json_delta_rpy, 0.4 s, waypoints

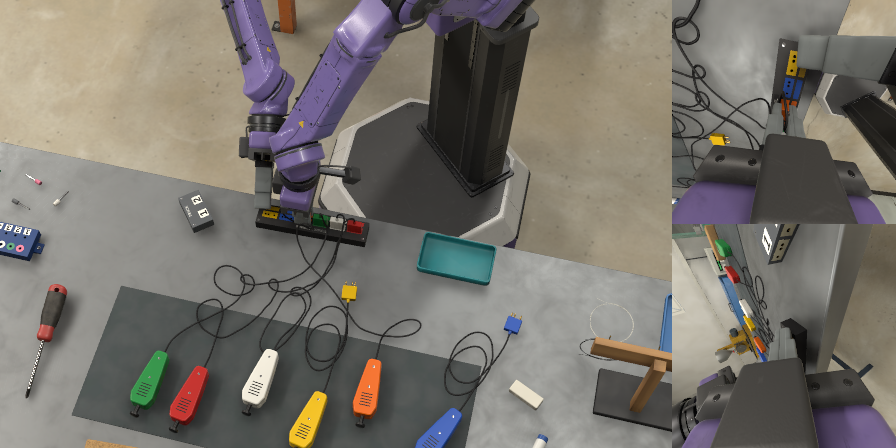R 529 222 34, 49 71 -50, -28 -41 -87, 0. L 482 287 43, 0 1 -100, -69 -72 -1, 9. Camera 907 1185 1755, -24 -43 -87, -86 51 -2

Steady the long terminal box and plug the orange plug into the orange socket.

{"right": {"position": {"x": 1.3, "y": 0.1, "z": -2.0}, "rotation": {"roll": -0.5, "pitch": 0.4, "yaw": 0.0}}, "left": {"position": {"x": -0.1, "y": 0.2, "z": -2.0}, "rotation": {"roll": -0.9, "pitch": 0.4, "yaw": -0.1}, "grip": 0.29}}
